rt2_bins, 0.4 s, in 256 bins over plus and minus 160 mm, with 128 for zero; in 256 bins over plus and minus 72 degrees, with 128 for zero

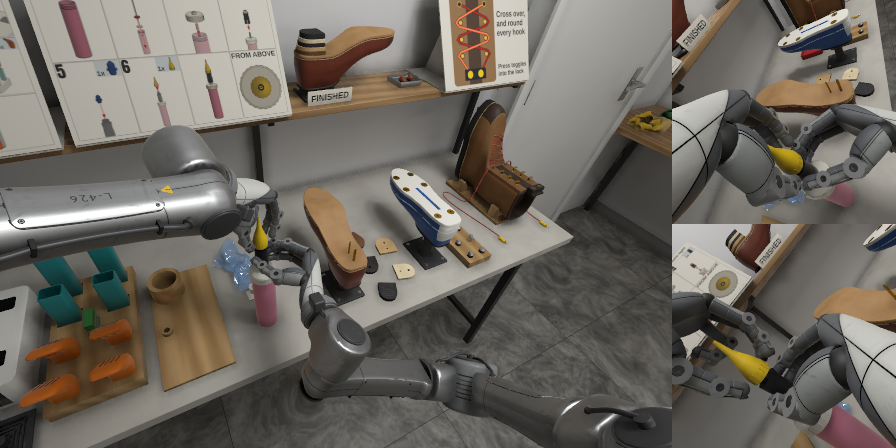R 625 8 218, 76 65 -4, 65 -76 0, 20, tips 15 30 134, 25 67 135, 7 67 135, -11 67 131. L 629 13 261, -1 1 -100, -58 81 1, 35, tips 14 -25 134, 26 -76 135, 7 -76 135, -11 -43 71. Base. Camera 176 118 713, 64 -37 -67, -44 -89 7

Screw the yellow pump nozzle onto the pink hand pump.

0 128 128 128 128 128 128 242 128 128 127 128 128 128 128 128 128 128 128 128 128 127 128 128 128 197 170 128 128 128 128 128 128 128 128 128 128 128 128 128 128 128
